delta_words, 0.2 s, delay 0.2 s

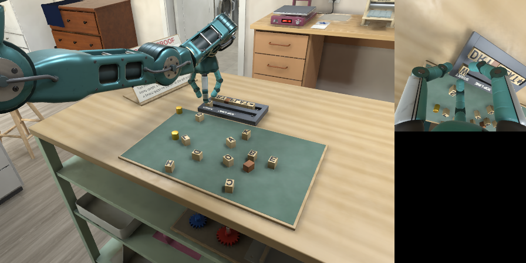R 3 438 888, 0 100 0, 84 0 -53, 38, tips 0 -27 152, 24 14 153, -23 13 152. Base. Camera 494, -3 55 83, 100 6 0

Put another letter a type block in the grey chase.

R up 39 near 1 tipaway 0 close 1t500500500i499500500m500500500
